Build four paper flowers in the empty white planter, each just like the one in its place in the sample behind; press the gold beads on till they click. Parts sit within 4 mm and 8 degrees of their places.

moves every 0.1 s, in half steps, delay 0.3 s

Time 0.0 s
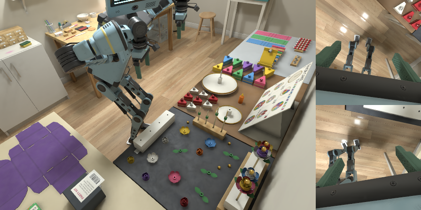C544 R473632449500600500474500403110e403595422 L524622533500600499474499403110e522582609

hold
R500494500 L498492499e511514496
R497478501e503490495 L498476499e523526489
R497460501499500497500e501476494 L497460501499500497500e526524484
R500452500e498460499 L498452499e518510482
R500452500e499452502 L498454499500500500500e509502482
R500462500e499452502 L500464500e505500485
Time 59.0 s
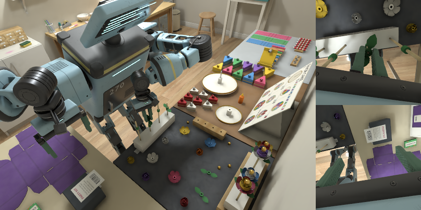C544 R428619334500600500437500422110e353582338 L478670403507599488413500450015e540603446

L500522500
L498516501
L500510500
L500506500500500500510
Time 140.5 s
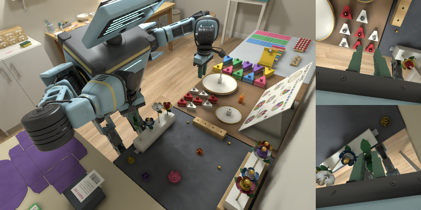C544 R464659389504600494413500450015e428589325 L547647456500600500438500422024e554604531

R507526499
R507532499
R507530499
R506522501
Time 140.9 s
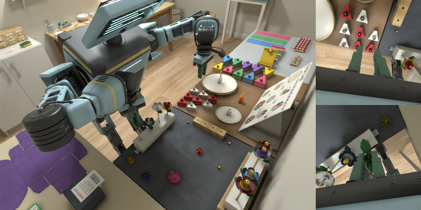C544 R465660389504600494413500450015e428590325 L547647456500600500438500422024e554604531

R503514500
R502510499
R500506500500500500510
Re503492503
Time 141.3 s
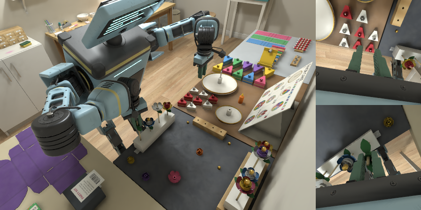C544 R466667389504600494413500450015e431594325 L547647456500600500438500422024e554604531

R500500500
hold
hold
hold
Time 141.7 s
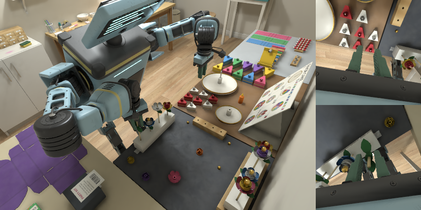C544 R466668389504600494413500450025e432595325 L547647456500600500438500422024e554604531

R500498500
R500484500
R500468500
R500450500500496500500
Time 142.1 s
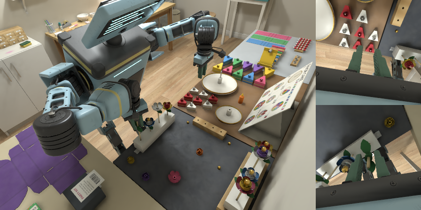C544 R466668389504600494413500450025e432594325 L547647456500600500438500422024e554604531

R502442499501494502500
R510460490501490502500
R524488476501488502500
R539522459501486502500e490526488
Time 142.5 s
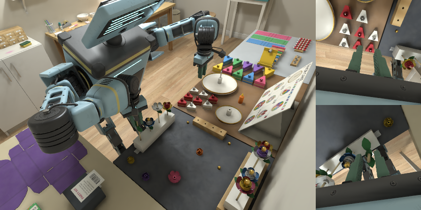C544 R467661389504600494414500449025e429591325 L547647456500600500438500422024e554604531

R550548444501486502500e493540485
R555562440501488502500e497544487 Le501502502
R556566439501488502540e501542489
R556566439501486502540
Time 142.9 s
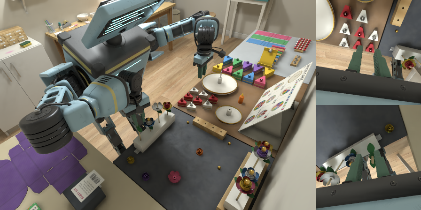C544 R472658384503600496419500442025e426591324 L547647456500600500438500422024e554604531

R556568439501486502540
R556566439500486500531
R556568439502486499500
R555566440502488499500
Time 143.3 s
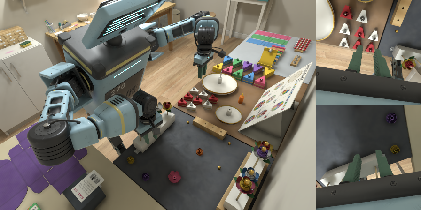C544 R484672371502600498425500434040e427601321 L547647456500600500438500422024e554605531

R555566440501488502500e529534510
R550558447501486502500
R543548458500486500500
R530534471500490500500
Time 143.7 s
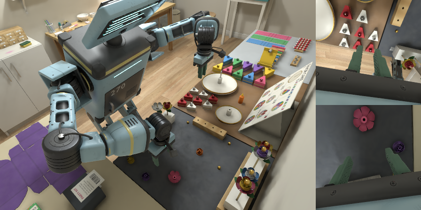C544 R496687357501600499432500426071e430611322 L547647456500600500438500422024e554605531

R517520483500494500500
R509508492
hold
hold
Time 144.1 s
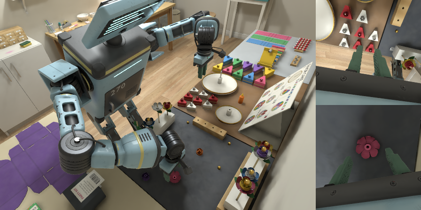C544 R505698347499600500440500420071e436617324 L547647456500600500438500422024e554605531

hold
R500514500500498500497
R500530500
R500534500
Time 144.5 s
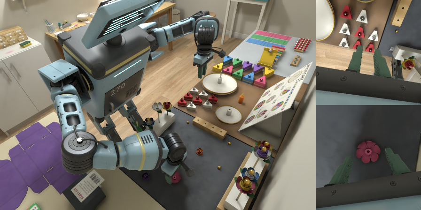C544 R506699347500600500441500420071e437618325 L547647456500600500438500422024e554605531

R500526500500500500497
R500514500
R500504500499500498497
hold
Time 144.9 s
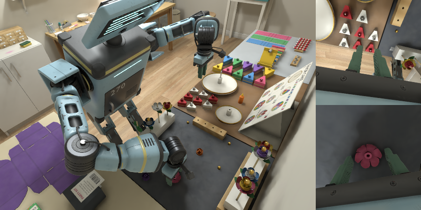C544 R506705346500600500441500419064e438621325 L547647456500600500438500422024e554605531

R500500500500500500497
hold
R500500500500500500497
hold
